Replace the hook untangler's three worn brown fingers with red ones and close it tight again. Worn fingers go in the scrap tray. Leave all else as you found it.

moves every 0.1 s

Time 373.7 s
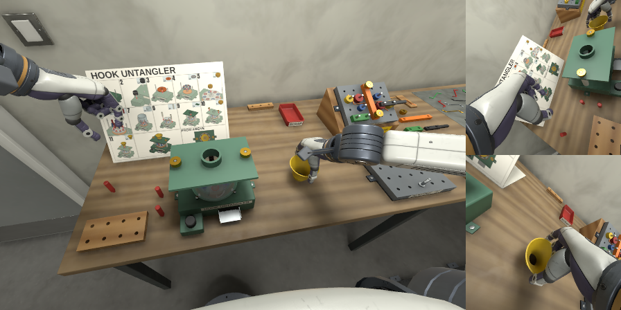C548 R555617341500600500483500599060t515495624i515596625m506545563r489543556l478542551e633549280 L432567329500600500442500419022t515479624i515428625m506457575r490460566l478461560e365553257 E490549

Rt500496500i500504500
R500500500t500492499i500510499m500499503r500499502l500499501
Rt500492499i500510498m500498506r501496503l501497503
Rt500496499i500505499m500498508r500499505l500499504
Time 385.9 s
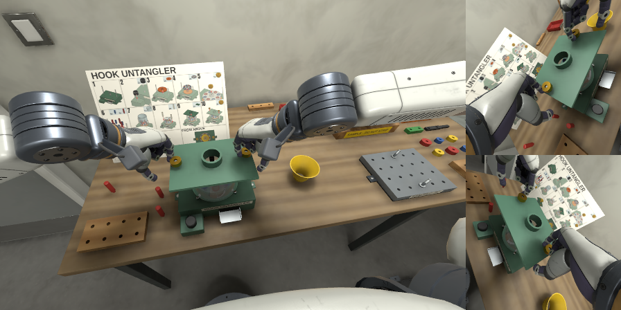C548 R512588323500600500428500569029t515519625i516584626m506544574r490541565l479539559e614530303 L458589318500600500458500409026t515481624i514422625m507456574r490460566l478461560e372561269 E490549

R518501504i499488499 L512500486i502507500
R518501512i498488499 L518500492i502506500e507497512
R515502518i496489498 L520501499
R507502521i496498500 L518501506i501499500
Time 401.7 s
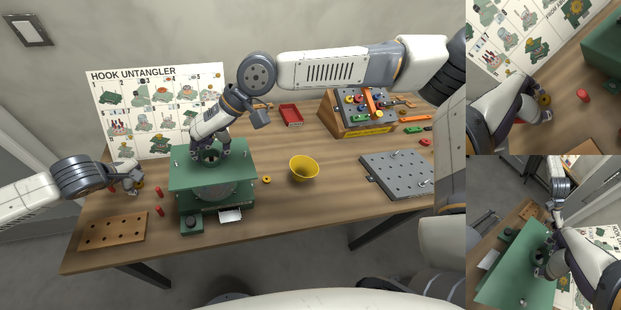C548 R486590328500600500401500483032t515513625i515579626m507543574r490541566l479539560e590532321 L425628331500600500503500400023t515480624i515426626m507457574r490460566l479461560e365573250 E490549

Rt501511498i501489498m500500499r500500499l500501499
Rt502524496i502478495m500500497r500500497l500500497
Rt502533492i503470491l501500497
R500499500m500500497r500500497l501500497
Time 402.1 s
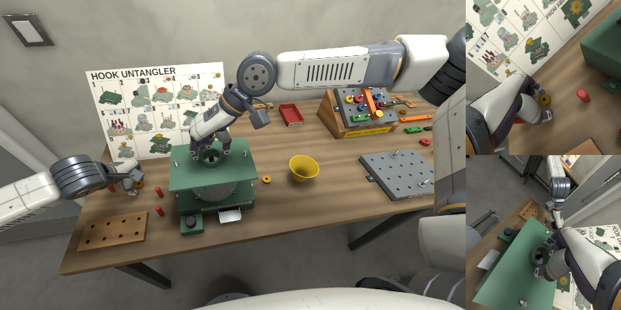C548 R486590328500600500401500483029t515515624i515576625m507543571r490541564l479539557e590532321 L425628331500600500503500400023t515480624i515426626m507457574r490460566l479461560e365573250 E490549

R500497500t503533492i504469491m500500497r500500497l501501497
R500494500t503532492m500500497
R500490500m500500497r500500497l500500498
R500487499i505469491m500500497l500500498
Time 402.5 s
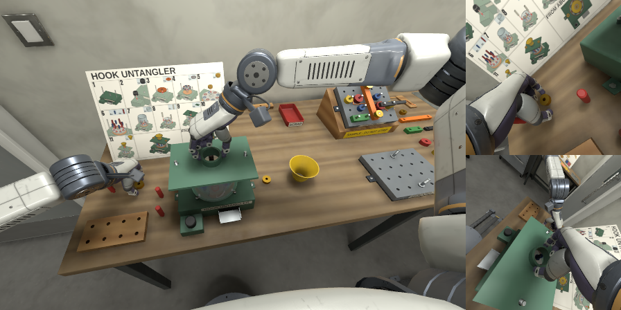C548 R486588328500600500401500483029t514516624i514575625m507543568r490541560l479540554e590531321 L425628331500600500503500400023t515480624i515426626m507457574r490460566l479461560e365573250 E490549

R500484499m500500497r500501497l500500498
R500477500
R501468501m500501498r500501498l500501498
R504459507e501485494
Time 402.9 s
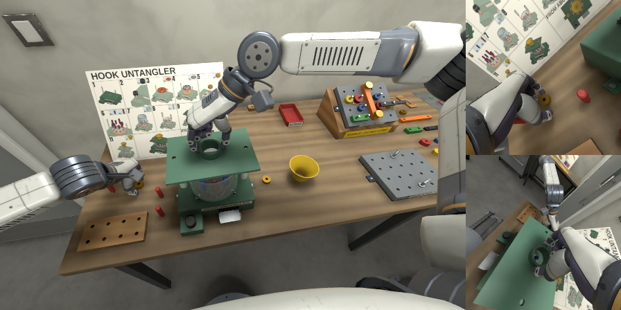C548 R487580328500600500401500483029t515516624i516575625m507544565r490541558l479540552e590529320 L425628331500600500503500400023t515480624i515426626m507457574r490460566l479461560e365573250 E490549

R510454516m500501498r499501498e503485493
R517458526e505491494
R524468535e507499496
R531479541e509504497
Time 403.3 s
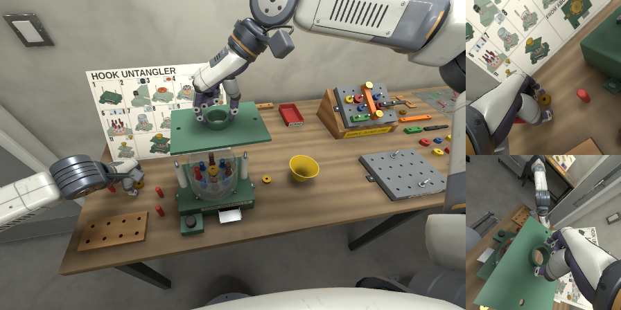C548 R493564338500600500401500483029t514516624i516575625m507545563r490542556l478541551e592525317 L425628331500600500503500400023t515480624i515426626m507457574r490460566l479461560e365573250 E490549

R536489542e510507497
R539496540e511509497
R542501538e512511497
R543505535e513511496
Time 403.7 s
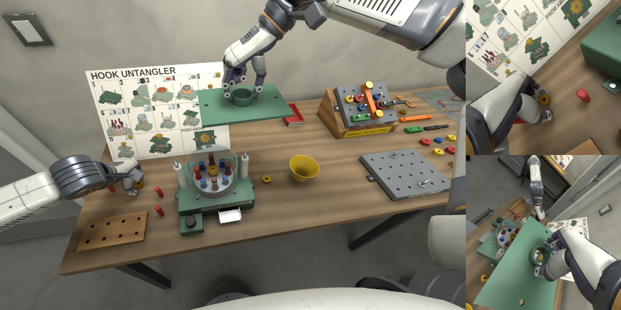C548 R508561354500600500401500483029t514516624i516575625m507545563r490542556l478541551e597529316 L425628331500600500503500400023t515480624i515426626m507457574r490460566l479461560e365573250 E490549

R545510532e513512496
R545516528e514513495
R545522524e515514494
R543529520e515517494
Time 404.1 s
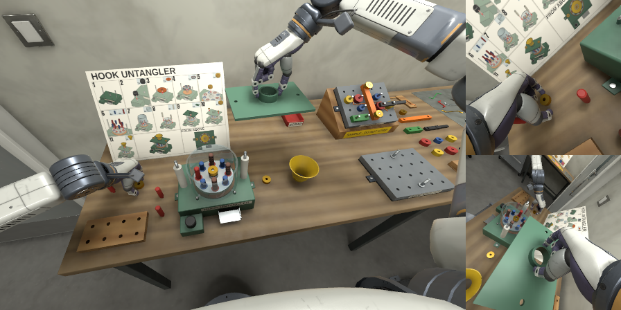C548 R526568365500600500401500483029t514516624i516575625m507545563r490542556l478541551e603534314 L425628331500600500503500400023t515480624i515426626m507457574r490460566l479461560e365573250 E490549

R540534516e514518494
R535540512e513518494
R530545509e513519493
R525548507t504533491m500501500r500501500l500501500e511520494
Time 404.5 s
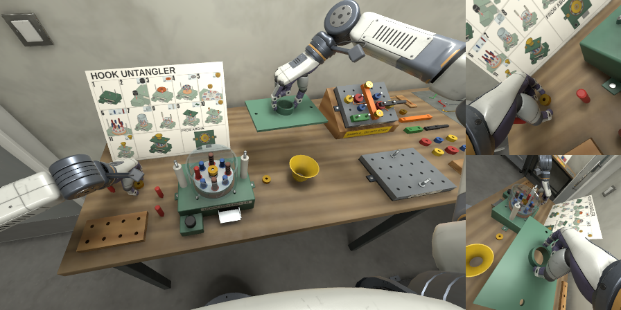C548 R540583371500600500401500483029t514516624i516575625m507545563r490542556l478541551e608542311 L425627331500600500503500400023t515480624i515426626m507457574r490460566l479461560e364572250 E490549

R521551505e508520496
R516553504e505520498
R511555503e502521500
R507554502e500520501
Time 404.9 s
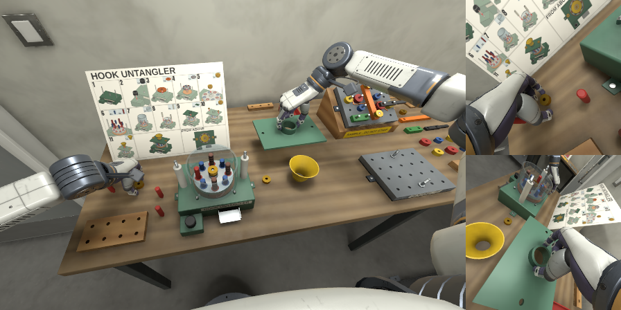C548 R547605373500600500401500483029t515516624i516576625m507545563r490543556l478542551e610550311 L425628331500600500503500400023t515480624i515426626m507457574r490460566l479461560e364573250 E490549

R505552500e498520502
R502542500e498516501
R501531500e497512502
R500519500t502517497i501483497
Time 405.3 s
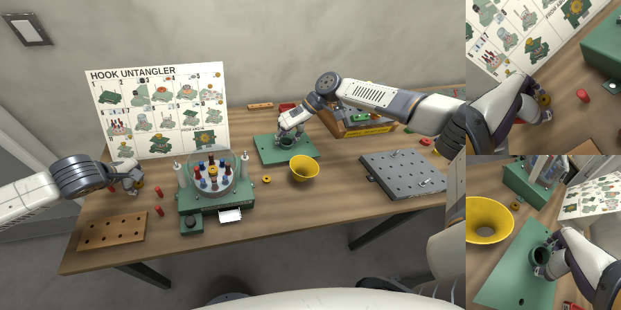C548 R549623373500600500401500483029t515516624i516576625m507545563r490543556l478542551e609557311 L425627331500600500503500400023t515480624i515426626m507457574r490460566l479461560e364572250 E490549

R499509499t499500500i500499500
Rt500498500i500502500
Rt500496500i501504500
Rt500491500i500510500m500499503r500499502l500499501
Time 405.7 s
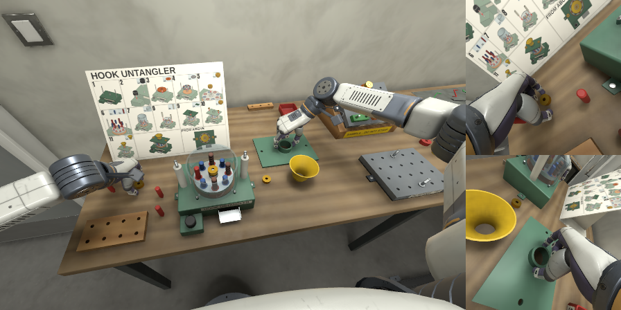C548 R548625373500600500401500483034t515513624i516578626m507545563r490543556l478542551e609558312 L425627331500600500503500400023t515480624i515426626m507457574r490460566l479461560e364572250 E490549

R500500500t500491500m500499506r500500504l500500503
Rt500495500i499505500r500499504l500499503
R500498500t500500499m500500506r500497504l501498506 L500497500
R500486500500502500500t500502500m500500505r500498504 L501485499500503498500
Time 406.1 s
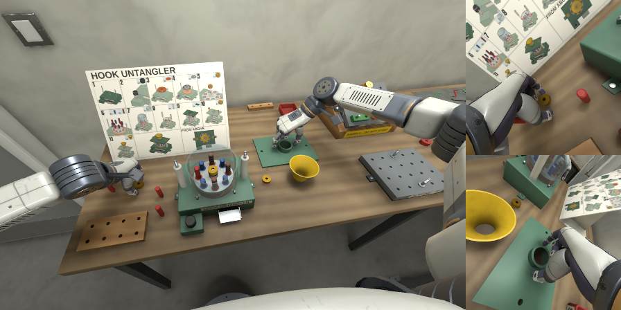C548 R548625373500600500401500483045t515506624i515587626m507544569r490541561l478540555e609558312 L425627331500600500503500400023t515480624i515426626m507457574r490460566l479461560e364572250 E490549

R500472499500505500500t500506500i500495500m500499505r500499505l501499505 L504471498500506497500t500496501i500506500e496483497
R497464496501510499500t500513500i500489500r500500504 L513466494499511495500e495483496
R493463493501516499500i500489500 L524470490499516493500t500496500i500507499
R488466490501519499500t500510500i500488500 L532479487499519491500t500495500i500505500
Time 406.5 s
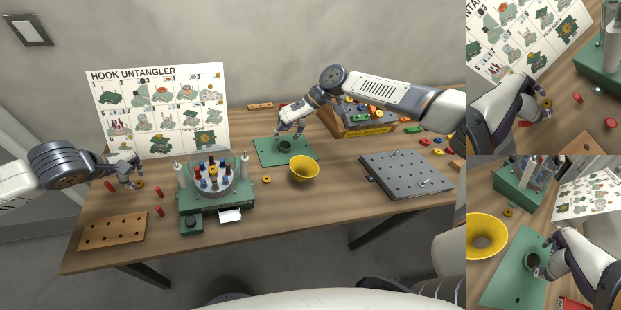C548 R547613372501600501400501496028t515517624i515577626m507543574r490540566l479539560e613552308 L431616329506600499489499401017t515476625i515432626m507457574r490460566l479461560e363567249 E490549

R485468487501520499500t500509500i500487500 L535486486499518491500t501496499i501505499l500500499
R481471484501520499500t500508500i500494500 L532492487499515493500t501492498i501508498m500500498r500500498l500499498
R479474482501520500500t500508500i500494500e509481488 L526496490499512494500t500498499i500503499m499500500r499500500l501500500
R477476481501520500500t501505499i501491498m500500499r500500499l500500499e507483490 L515498494499507497500t500494499i500506499m500500499r500500499l501500499
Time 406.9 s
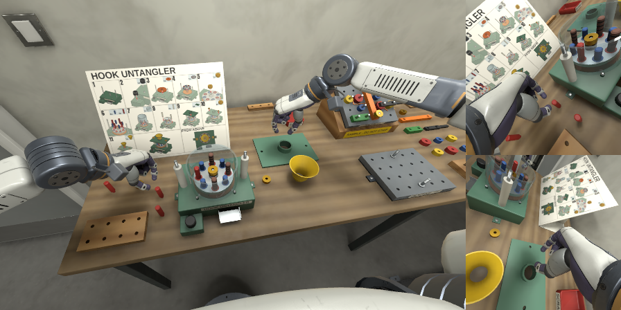C548 R540601366502600502403502523014t515526624i515567626m507543574r490540566l479539560e618546303 L443612324515599495468500405007t516470623i516439624m507457573r490460565l479461559e363567250 E490549

R476478480501520499500t500502500i500497500m499500500r500501500l500500499e504484493 Lt501490497i502510497m500500497r500500497l501500497
R475480479501520499500t501507498i501492497r500500499e500485497 Lt500501501i500499501m500500501r500500501l500500501
R474482479501520500500t501516496i502485495m500500497r500500497l500500498e496482500 L499501500500500499500t500506502i499492502r500500502
R473483478501520500500t499500501i499503501m500500501r500500501l500500501 Lt499508502r500500502l500500502
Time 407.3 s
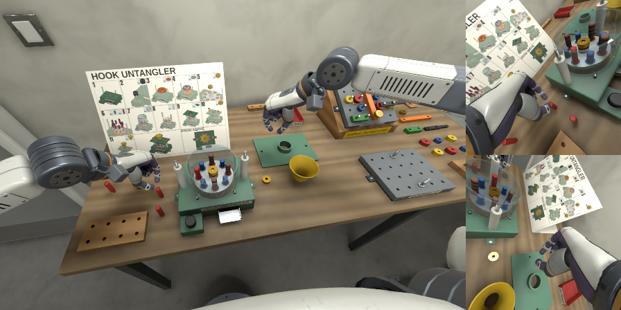C548 R531593358504600503413502548000t516535623i517555623m506543573r490540565l478539559e618539301 L445612323516598494466500406005t516468624i516440625m506457573r490460565l479461559e364568251 E490549

R473484477501520499500 Lr500500501
R473485477501520499500t499491502i498511503r500500502
R473486478501521499500 L500500501
R472487478501521500500
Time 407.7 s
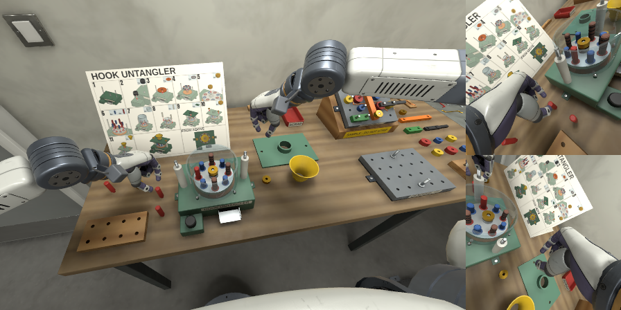C548 R520587349506600504429502570008t515530624i515563625m506543575r490540566l478539560e613532304 L445612323517598494466500406011t515472624i515435625m506457574r490460566l479461559e363568250 E490549

R471488477501520500500
R471491476501520499500e465474518
R471493476501520499500e458472518
R471497476501520499500e454474519
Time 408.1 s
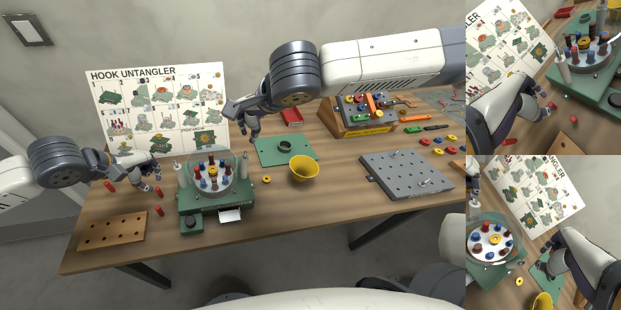C548 R509583339508600503451501587009t515529624i515563625m506543575r490540566l478539560e600522311 L445612323517598494466500406011t515472624i515435625m506457574r490460566l479461559e364567251 E490549

R471502476500520500500e449479519
R474512479500520500500e448485518
R479521483501519499500
R487524490501517499500
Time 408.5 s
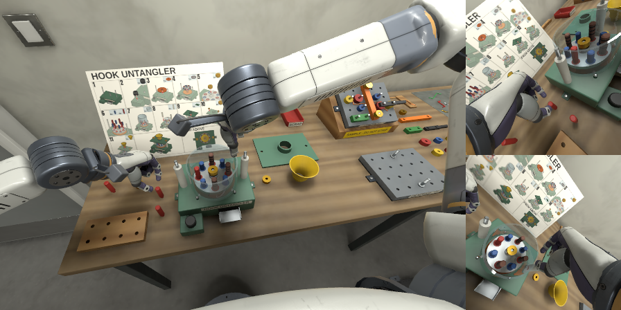C548 R499587331510599502476500597009t515529624i515563625m506543575r490540566l478539560e580516319 L445612323517598494466500406011t515472624i515435625m506457574r490460566l479461559e364568251 E490549

R494521495501513500500
R499513499500508500500
hold
hold
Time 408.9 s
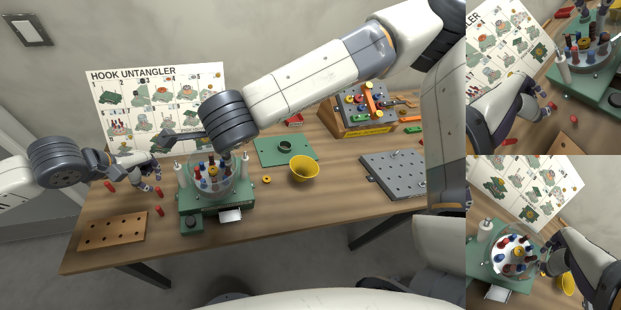C548 R497593330510599501488500599009t515529624i515563625m506543575r490540566l478539560e572517321 L445612323517598494466500406011t515472624i515435625m506457574r490460566l479461559e364567250 E490549

hold
hold
R499505500 L501501498
R499510500 L502503497
R499514500 L501507498
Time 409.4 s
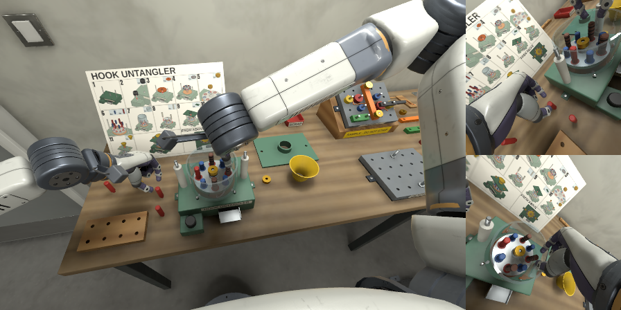C548 R497594330510599501488500599009t515529624i515563625m506543575r490540566l478539560e571518322 L445612323517598494466500406011t515472624i515435625m506457574r490460566l479461559e364568250 E490549

R499513500 L500510499
R500510500 L500512500
R500506500t500505500i501495500 L500511500t500496500i500504500
R500504500 L501509500
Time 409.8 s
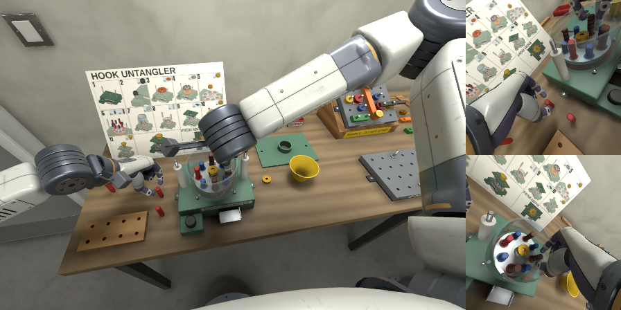C548 R497598330510599501488500599008t515530624i515563626m506543575r490540566l478539560e570521323 L445616322517598494466500406010t515471624i515436625m506457574r490460566l479461559e364569250 E490549

R500503500i500494500 L500507500t500496500i500505500
Ri500494500 Lt500497500i501505500
Rt501504499i501494498m500500499r500500499l501500499 Lt500497500i501505500
Rt501510497i502490496m500500497r500500497l501500497 Lt500501500i500502500
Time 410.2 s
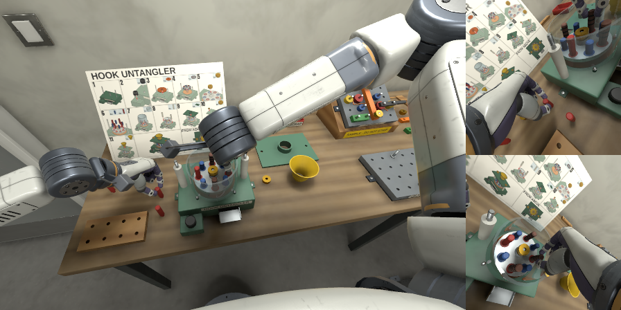C548 R497599330510599501488500599003t515532624i516558626m506543575r490540566l479539560e570521324 L445618323517598494466500406003t515468624i516441626m506457574r490460566l479461559e364570250 E490549

Rt502515495i503487494 Lt500495499i500506498m500500499r500500499
Rm500500497r500500497l501500497 Lt501488496i502512495m500500497r500500497l500500497
Rt502516495i502485495m500500497r500500497l501500497 Lt502483494i503515493l501500497
R500498500i501485494m500500497 Li503514494m500500497r500500497
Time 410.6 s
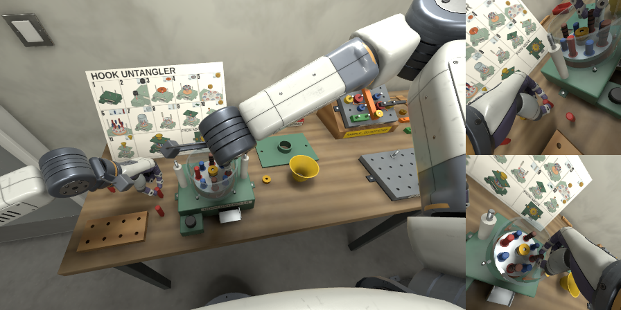C548 R497599330510599501488500599001t515534624i517557625m506544571r490540562l479539556e570521324 L445618322517598494466500406002t515467624i516443625m506457572r490460564l479461557e364570250 E490549

R500495500m500500497r500500497l500500498 Lt502484495i502515495m500500497r500500497l501499497
R500492500t502516495i503484494m500500497r500500497l500500498 Lm500500497
R500484500500500501500i503484494m500500497l500500498e505489494 L500493500i502516494m500500497r500500497
R501472501500501502500m500500497r500501498l500501498 L501481500500498500500m500500497r500499497l500500498
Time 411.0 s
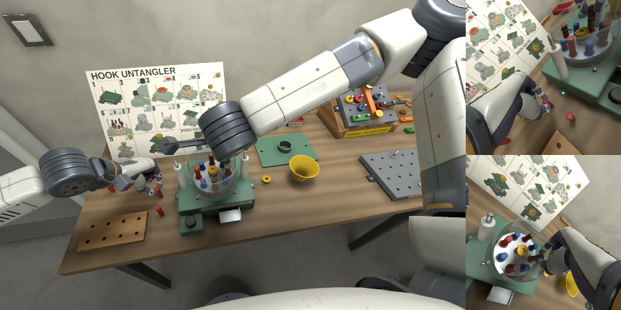C548 R497596330510599501488500599001t515535624i517557626m506544567r490540559l479539553e571519322 L445618322517598494466500406001t515466624i516443625m506457568r490460561l479460554e364570250 E490549

R502461507500502504500 L503468502500496500500
R504455518500503506500m500500497r500501499l500501499 L506458505500493501500m500500497r500499497l500500498
R507460531501504508500 L511455509499492501500e505484524
R511471544501504509500m500501498r499501499l500501499 L516456513499491500500e510485532
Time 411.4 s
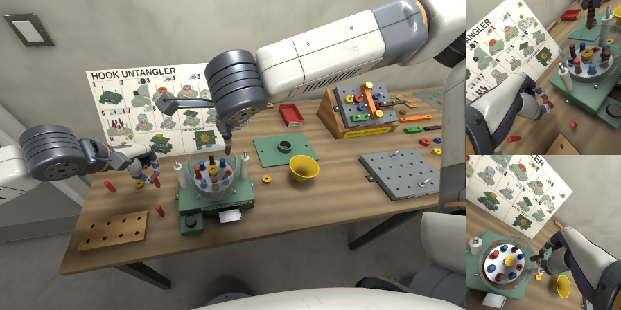C548 R498580336503600502492499600001t515535624i517557626m506544564r490541557l479541552e580515318 L447603324517598496474500404001t515466624i516443625m507456565r490459557l479460552e365565255 E490549

R514485551500504509500 L521460516499491500500m500499498r500499499l500499499e516487539
R517495554500505509500 L526463517499491500500e521488544
R520502553501505508500r500502499 L530466517500492500500e523486544
R523507552502505508500 L534470516500492500500m500499499r499499499l500499499
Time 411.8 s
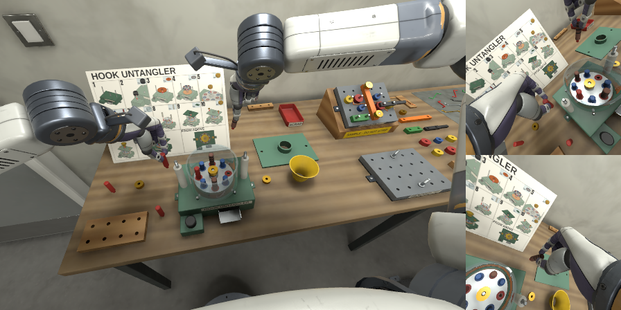C548 R503576357491600502498498600001t515535624i517557626m506545563r490542556l478541551e591521316 L457588331517598497486499401002t515466624i516443625m507455563r490458557l478459551e372560271 E490549

R525511549501504509500e522520496 L538474513500491501500
R528515548501504509500 L541477510500491501500
R531517546501505509500 L544481506500491500500
R533519543501505509500 L545484501500491500500
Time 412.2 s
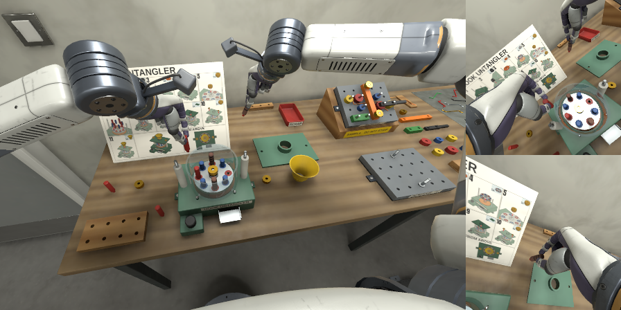C548 R514581376479598504505497600001t515535624i517557626m506545563r490543556l478541551e599529315 L473578335517598499498499400002t515466624i516443625m507455562r490458556l478458551e386554289 E490549

R535520540502505509500 L546489496500492500500
R537521538502505509500e519519492 L546495491500492500500e545485530
R539521535501504509500 L542507488499491500500e540490524
R541521533501504509500 L534522488499491500500e535501519
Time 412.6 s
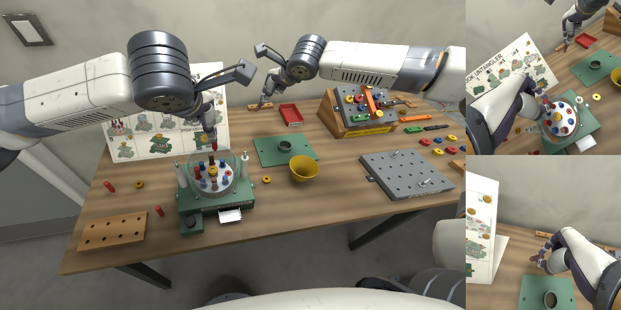C548 R528589392468594506511497599001t515535624i517557626m506545563r490543556l478541551e606537312 L491576332517599500510499400002t515466624i516443625m507455562r490458556l478458551e404548301 E490549

R543522530501505509500 L522534491500493500500
R545521529501505509500 L510540495500496500500
R546521526501505509500 L502537498500498500500
R547520524501505509500 L500529500
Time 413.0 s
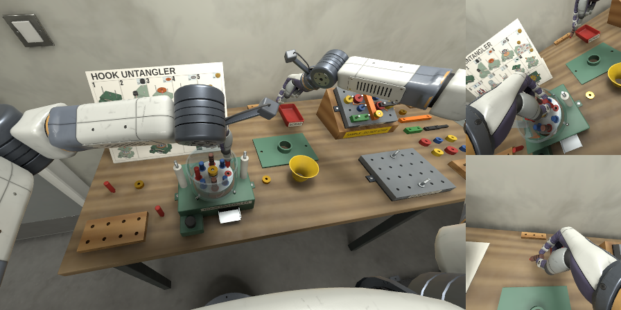C548 R545598403457590509518498598001t515535624i517557626m506545563r490543556l478541551e612545309 L497590330517599501517498401002t515466624i516443625m507455562r490458556l478458551e410555304 E490549

R548521521501505508500e510516492 L500519500
R548524519501504508500e508516493 L500509500
R541526514501504508500e505514496
R529526509501504507500e504514497 Lt503484495i502515494r500499500
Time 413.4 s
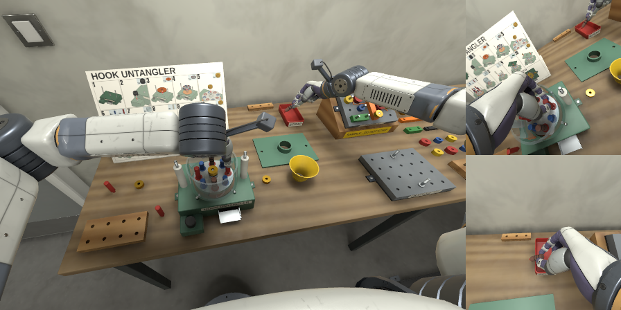C548 R563607411447584513523500597001t515535624i517557626m506545563r490543556l478541551e615551306 L497595330517599501517498401002t515466624i516443625m507455562r490458556l478458551e410558304 E490549

R515520505
R506511502
hold
hold
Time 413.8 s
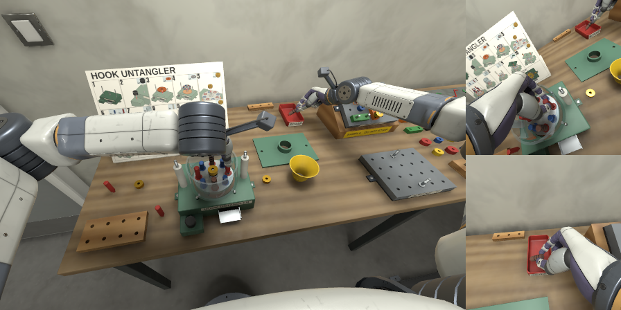C548 R567612412445582515526500597001t515535624i517557626m506545563r490543556l478541551e616554306 L497595330517599501517498401002t516466624i516443625m507455562r490457556l478458550e410558304 E490549

R500509498 L500502500502500500500
R501517497500500501500 L501504500503500500500
R501519497 L501504500503500500500
R501513498
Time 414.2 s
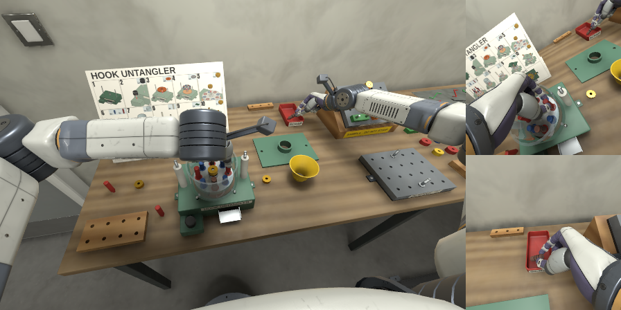C548 R568618411444582515526500597001t515535624i517557626m506545563r490543556l478541551e615556306 L497596330517598505517502401002t516466624i516443625m507455562r490457556l478458550e410559304 E490549

R500507499t503516494
L499500499
hold
hold
hold
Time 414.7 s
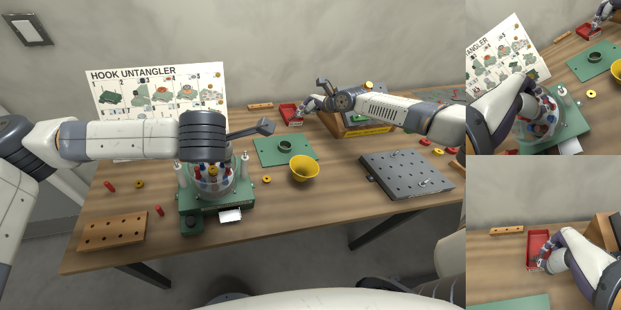C548 R568619411444582515526500597001t516535624i517558626m506545563r490543556l478541551e615557306 L497596330517598505517502401002t516466624i516443625m507455562r490457556l478458550e410559304 E490549

Rt501508498i501492497 L500501500
Rt500500501i500499500 L500504500
Rt500498500i500502500 L500506500
Rt500496500i499504500 L500506500
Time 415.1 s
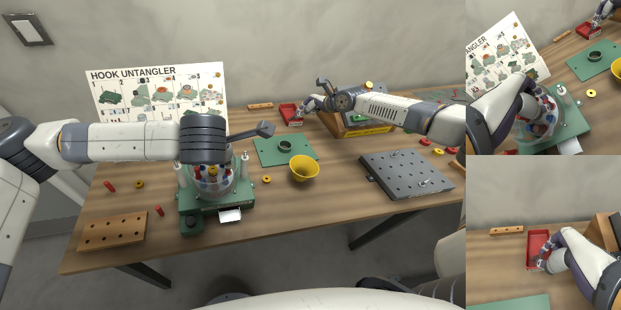C548 R568619411444582515526500597004t515533624i517559626m506545563r490543556l478541551e615557306 L497598330517598505517502401002t516466624i516443625m507455562r490457556l478458550e410560304 E490549

Rt500494499i499508499m500500502r500499502l500499501 L500506500
Rt500494500m500497504r500500504l501497503 L500506500
Rt500497500m500499507r500499504l500498505
Ri499501500m500500504r500497504l500499503
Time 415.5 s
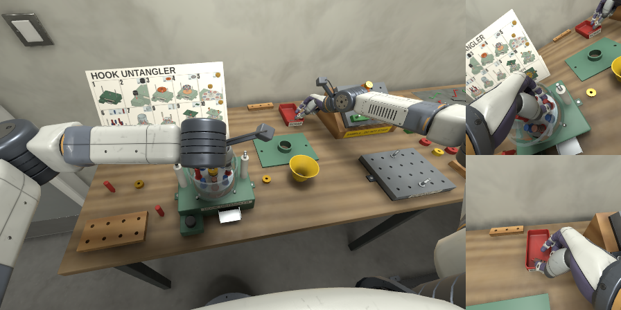C548 R567619411444582515526500597013t515527624i516567625m506543568r490542560l478539555e615557306 L497599330517598505517502401002t516466624i516443625m507455562r490457556l478458550e409561304 E490549

Rm500500503r500498504l500500502
Rm500500502r500499505l501500502
Rm500500502 Lt502485495i503514495
Rm500500502l501500502 Lt501493498i501507498
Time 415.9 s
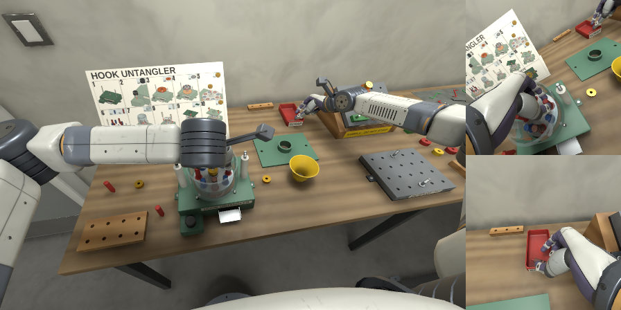C548 R567619411444582515526500597012t515527624i515567625m506543570r490540565l479539557e615557306 L497599330517598505517502401002t516466624i517443625m507455562r490457556l478458550e409561304 E490549

Rm500500502r500500501l500500502 Lt500501500i499500500
Rm500500502 Lt500503500i499498500
Rm500500502 Lt500504500i499496500
Rl500500501 Lt500504500i500496500
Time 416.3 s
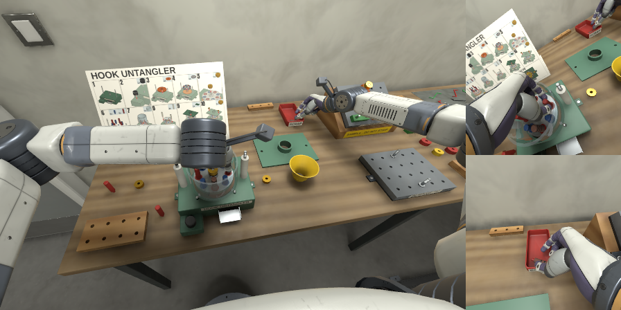C548 R567619411444582515526500597012t515527624i515567625m506542573r490540566l478539559e615557306 L497599330517598505517502401007t516470624i515440626m507455562r490457556l478458550e409561304 E490549

Rm500501502 Lt500502500i500496500m500500501
Li500497500m500500502r500501502l500501501
Lt499500500m500501504r500502506l501502505
R499491499501498499500 L500491500i499498500m500501506r500501504l501503505
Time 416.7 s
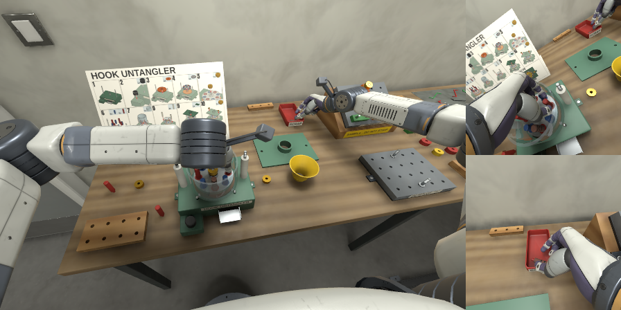C548 R567619411444582515525500597013t515527624i515567625m507543574r490540566l478539560e615557306 L497599330517598505517502401010t515471624i516436626m507455565r490459560l478460554e409561303 E490549

R497478498502494498500 L500478500500501501500m500503506r500503504l501501506e502483502
R491469493503489496500t500502500i500498500e506491494 L498469499500506503500m500501506r500501505e497477500
R484469485504485495500t500508498i501492498m500500498r500500498l501501498e507490493 L495470497501513505500m500500505e490478497
R476474479505482494500t500503499i500497499m499500500r499500500l501500500e507491493 L489476495501517505500r500499503l500500502e483483491
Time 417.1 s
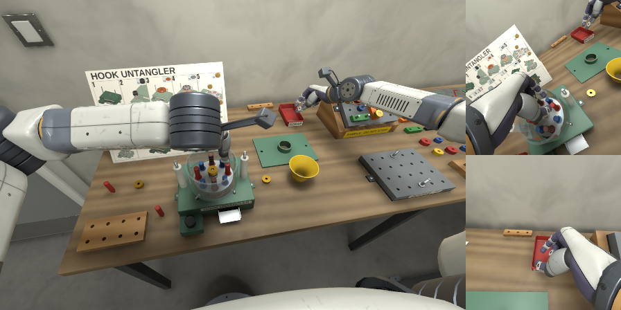C548 R563608407447584510510494599006t515532623i516562624m507543573r490540565l479539559e617554304 L495589329513599504505503400010t515471624i515435626m507457573r490460565l479460558e408554303 E490549

R471482476506481493500t500508498i501492498m500500498r500500498l500500499e507496493 L483485492501518506500
R469486475506481493500t500500501i500500501m500500501r500500501l500500501e505498494 L479490491501518506500r500500501
R468488474505481494500t501506499i501495499m500500498r500500498l500500499e504498494 L477495489501518506500m499500501
R468491472505481494500t500496501i499504501m500500502r500500501l500500501e502497497 L476498488501518506500
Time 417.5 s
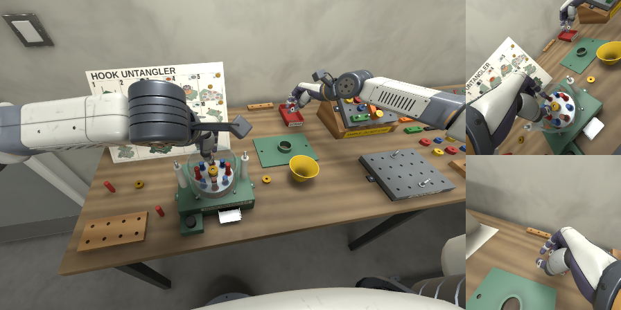C548 R551602397454589504483487598000t516536623i516559624m506543572r490540564l479539558e620553301 L487585325505600503480504402010t515471624i515435626m506457574r490460566l478461559e398551297 E490549

R468492472505481494500t500495501i499505501r500500501 L476500488501518506500
R467492472505481494500 L476502489501518506500
R467492473505480494500 L477504489501518506500
R467493473505480494500 L477504489501518506500
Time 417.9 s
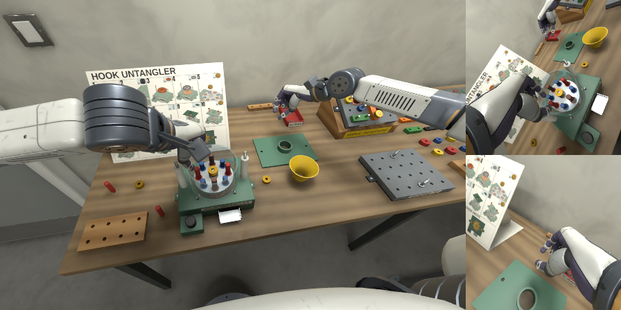C548 R538599386461592499456482588009t515530624i515564625m506543575r490540566l478539560e620552301 L477586321498600504456503410010t515471624i515435626m506457574r490460566l478461559e386551289 E490549

R468493472506481494500 L477505488501518507500
R468492472506481494500e495494505 L473508486501516506500
R468491472505481494500 L467512484500511504500
R467492472505481493500 L461518482500506502500
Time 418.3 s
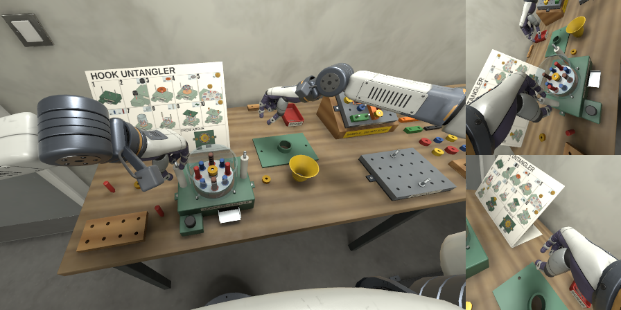C548 R526596374470595498434481572009t515530624i515564625m506543575r490540566l478539560e618550303 L465589315492599506440500420010t515471624i515435626m506457574r490460566l478461559e375553276 E490549

R467492472505481493500 L459525481
R467492472505481493500 L462534483
R468492472505481494500 L470541486
R467492472506481494500 L480542491e488512466
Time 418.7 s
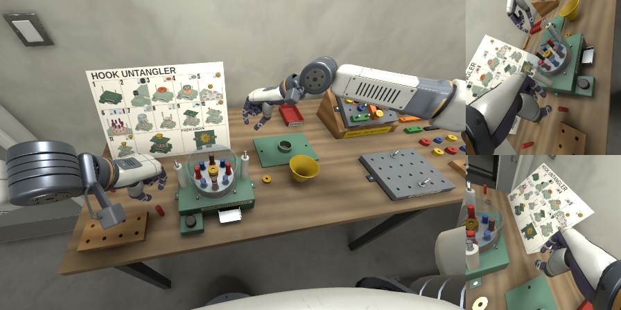C548 R514593363480598499416483551009t515530624i515564625m506543575r490540566l478539560e614549308 L451603309492599507439500420010t515471624i515435626m506457574r490460566l478461559e365560256 E490549

R468493473505481494500 L490537495
R468493473505481494500 L496525498
R468493472505481494500e478489516
R467492472506481494500
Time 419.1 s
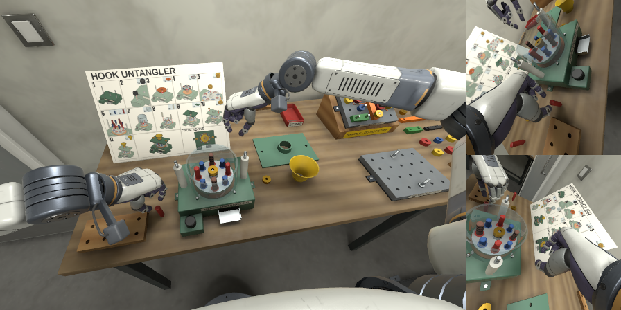C548 R501590352488599502404488526009t515530624i515564625m506543575r490540566l478539560e606545313 L449612308491599506439500420010t515471624i515435626m506457574r490460566l478461559e363563251 E490549

R468492471505481493500
R468494471505481493500
R468498472505481494500
R473505477505483495500
